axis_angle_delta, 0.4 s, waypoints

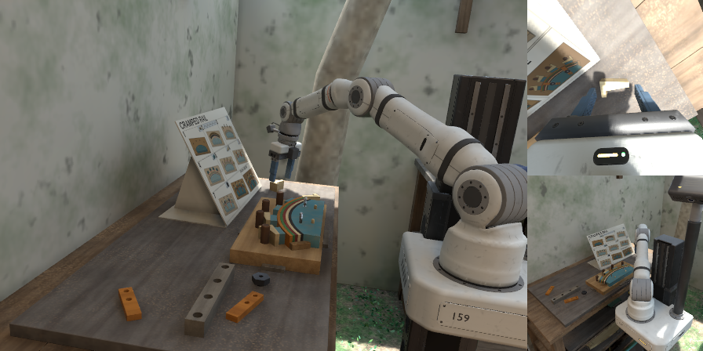R -512 -509 73, -7 -12 -99, -87 50 0, 70. Base. Camera 963 -255 457, -95 -20 -25, -23 97 7

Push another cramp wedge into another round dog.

position: 0.0 -0.2 -2.2; rotation: 0.69 0.72 -0.08 0.3
base: 0.0 0.0 0.0
